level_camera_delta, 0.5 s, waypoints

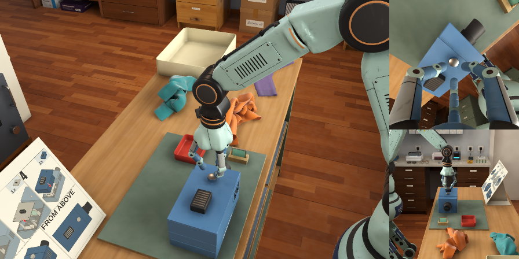R 34 693 684, 1 100 0, 99 -1 -15, 34, tips 0 -25 146, 21 12 147, -21 12 147. Base. Camera 1679, -1 64 77, 100 2 0

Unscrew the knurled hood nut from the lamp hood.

R498539502500509500501t500500500i500500500m500500500
